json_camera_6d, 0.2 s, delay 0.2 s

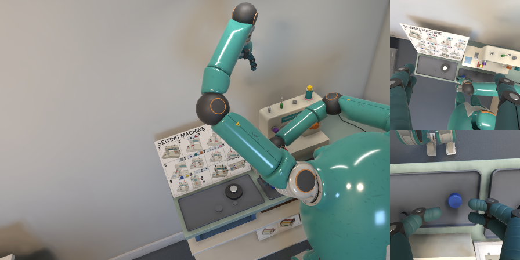R 370 236 1289, 17 74 65, -94 32 -13, 39, tips 0 -29 130, 12 27 131, -12 27 131. L 151 -205 1011, 2 57 82, 89 -39 24, 126, tips 0 75 145, 12 -74 147, -12 -74 147. Base. Camera 1136, -17 -74 -65
{"right": {"position": [0.370, 0.236, 1.289], "rotation": [0.306, 0.590, -0.747, -0.938, 0.323, -0.128], "gripper": 0.039, "thumb": [0.000, -0.029, 0.130], "index": [0.012, 0.027, 0.131], "middle": [-0.012, 0.027, 0.131]}, "left": {"position": [0.151, -0.205, 1.011], "rotation": [-0.456, -0.729, 0.511, 0.890, -0.385, 0.244], "gripper": 0.126, "thumb": [0.000, 0.075, 0.145], "index": [0.012, -0.074, 0.147], "middle": [-0.012, -0.074, 0.147]}, "base": [0.000, 0.000, 0.000]}

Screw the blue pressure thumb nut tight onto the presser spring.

{"right": {"position": [0.371, 0.242, 1.297], "rotation": [0.306, 0.590, -0.747, -0.938, 0.323, -0.128], "gripper": 0.039, "thumb": [0.000, -0.028, 0.130], "index": [0.012, 0.027, 0.131], "middle": [-0.012, 0.027, 0.131]}, "left": {"position": [0.151, -0.204, 1.011], "rotation": [-0.456, -0.729, 0.511, 0.890, -0.385, 0.244], "gripper": 0.126, "thumb": [0.000, 0.075, 0.145], "index": [0.012, -0.074, 0.147], "middle": [-0.012, -0.074, 0.147]}, "base": [0.000, 0.000, 0.000]}
